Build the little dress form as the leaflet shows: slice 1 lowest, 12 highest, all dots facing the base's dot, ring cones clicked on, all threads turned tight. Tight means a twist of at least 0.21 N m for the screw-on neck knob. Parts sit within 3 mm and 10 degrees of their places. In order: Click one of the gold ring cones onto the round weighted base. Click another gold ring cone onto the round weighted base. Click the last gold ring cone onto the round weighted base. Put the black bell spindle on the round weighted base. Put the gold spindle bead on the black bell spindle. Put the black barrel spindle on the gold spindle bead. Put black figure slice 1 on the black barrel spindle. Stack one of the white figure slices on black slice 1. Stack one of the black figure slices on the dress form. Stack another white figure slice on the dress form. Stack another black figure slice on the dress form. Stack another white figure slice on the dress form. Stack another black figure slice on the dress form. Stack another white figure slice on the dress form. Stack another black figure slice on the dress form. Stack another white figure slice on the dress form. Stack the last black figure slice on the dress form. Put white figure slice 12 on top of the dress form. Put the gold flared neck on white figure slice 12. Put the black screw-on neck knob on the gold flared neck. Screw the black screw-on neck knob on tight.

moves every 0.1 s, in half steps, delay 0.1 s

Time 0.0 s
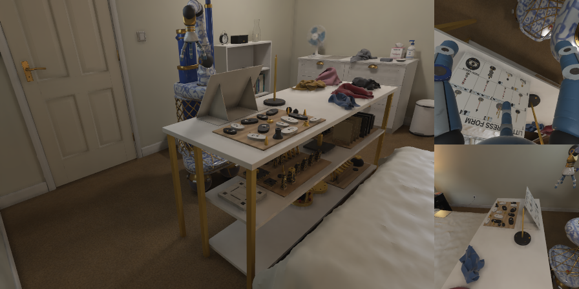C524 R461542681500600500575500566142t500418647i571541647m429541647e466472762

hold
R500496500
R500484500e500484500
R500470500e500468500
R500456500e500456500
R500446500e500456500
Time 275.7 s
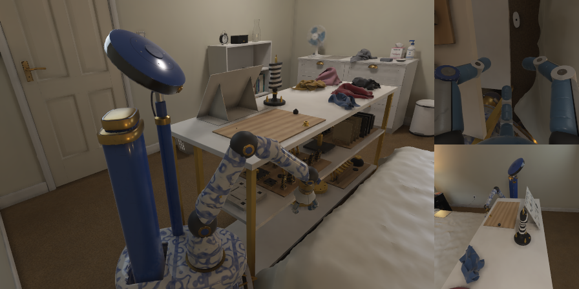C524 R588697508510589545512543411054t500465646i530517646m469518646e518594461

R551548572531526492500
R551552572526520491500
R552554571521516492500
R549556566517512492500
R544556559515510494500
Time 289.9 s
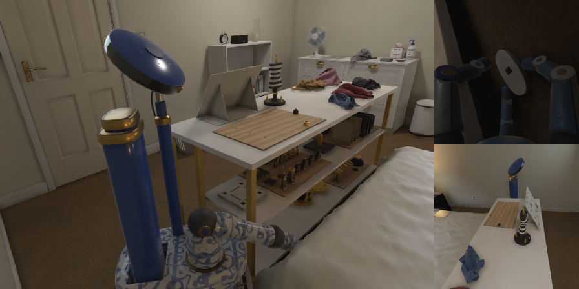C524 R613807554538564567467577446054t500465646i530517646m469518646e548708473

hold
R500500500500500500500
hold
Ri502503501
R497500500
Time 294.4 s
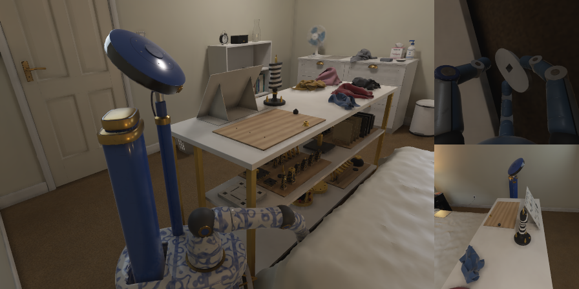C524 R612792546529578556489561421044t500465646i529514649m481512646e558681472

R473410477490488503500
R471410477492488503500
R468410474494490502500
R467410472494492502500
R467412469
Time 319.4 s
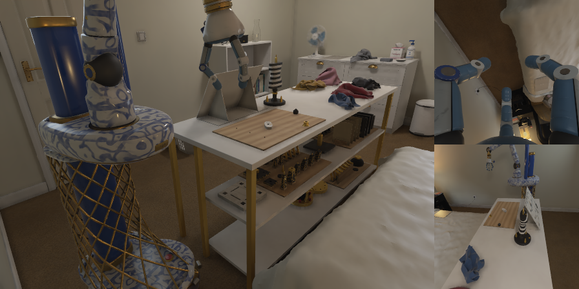C524 R505529408517599499598483493061t500465646i534519647m465520647e429444452

B493501497
B486501496
B476502494
B468503492
B460504489
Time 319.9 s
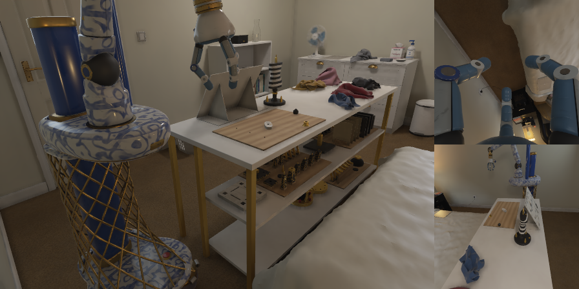C524 R499530409517599498598483491061t500465646i534519647m465520647e424444455

B453505487
B446505485
B440506483
B435507481
B432508480
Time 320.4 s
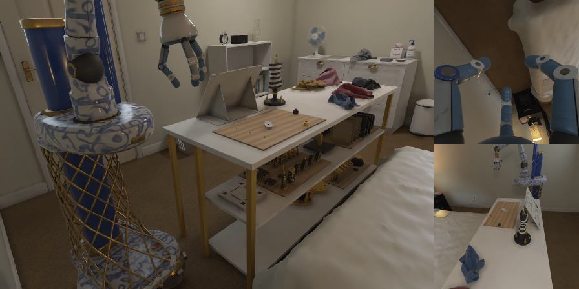C524 R477530421517599497598483486061t500465646i534519647m465520647e404444471

B429508480
B427508480
B426508479
B427508479
B428508480
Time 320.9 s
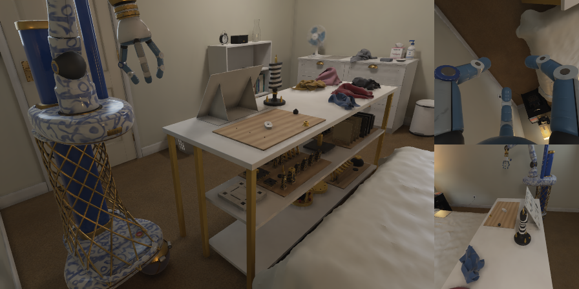C524 R445529441517599496596483479061t500465646i534519647m465520647e377444495

B432507481
B435507482
B440507483
B445506484
B452505486
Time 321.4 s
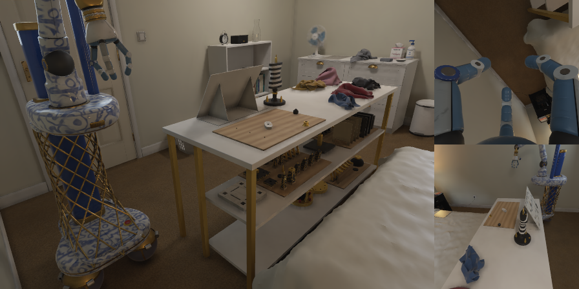C524 R417529461516599495595483472061t500465646i534519647m465520647e352444520

B459504489
B467503491
B476502493
B484502495
B492501498
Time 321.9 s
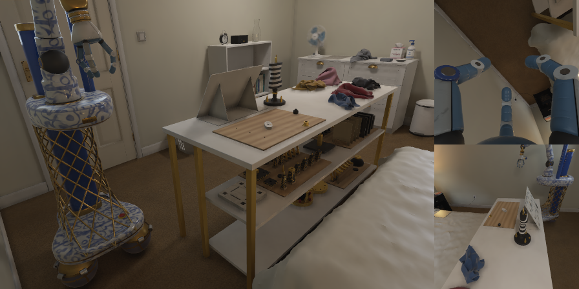C524 R401529473516598494593483469061t500465646i534519647m465520647e339444535

B496502500
B495505500
B490509500
B485512500
B480516500
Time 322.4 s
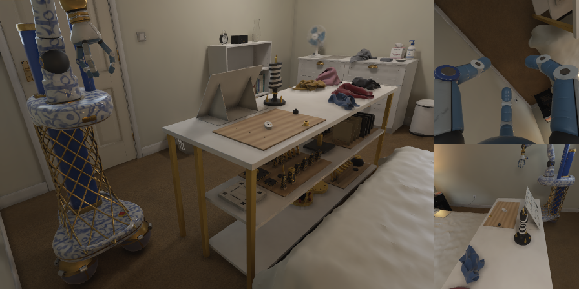C524 R400530477516599494593483468061t500465646i534519647m465520647e338444539

B476519500
B472522500
B469525500
B466528500
B464529500
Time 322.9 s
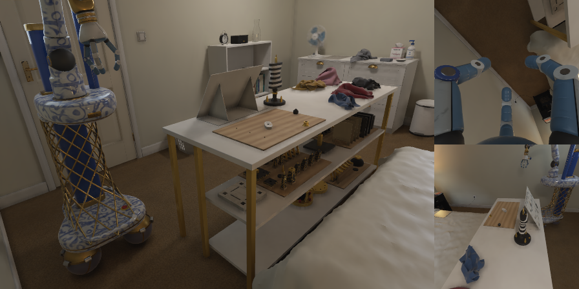C524 R399530494516599494593483468061t500465646i534519647m465520647e337444556

B462530500
B461532500
B460532500
B460532500
B462531500
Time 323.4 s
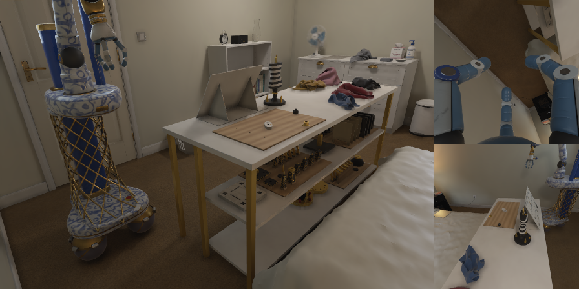C524 R398530519516599494593483468061t500465646i534519647m465520647e336444581

B463530500
B465528500
B467526500
B471523500
B474521500
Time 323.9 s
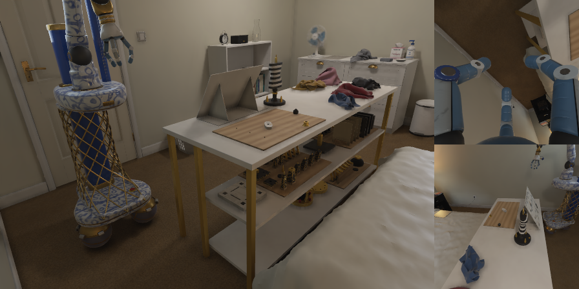C524 R397529543516599494593483468061t500465646i534519647m465520647e335444605

B478518500
B482514500
B487510500
B493506500
B497503500
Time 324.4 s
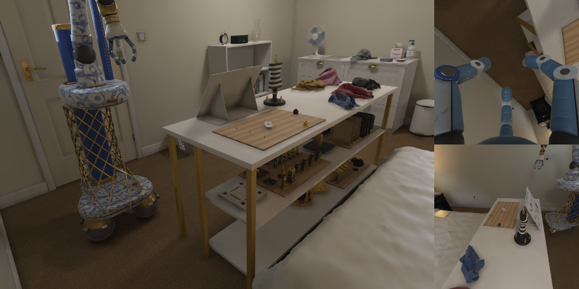C524 R396529557516599494593483468061t500465646i534519647m465520647e334444619

B500505500
B501511500
B502518500
B502525500
B503532500
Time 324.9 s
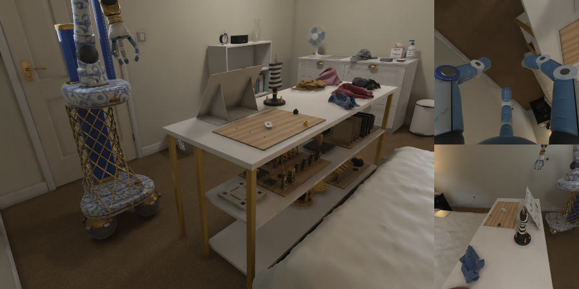C524 R400529560516599494593483468061t500465646i534519647m465520647e338444622

B503538500
B504543500
B504548500
B505552500
B505555500
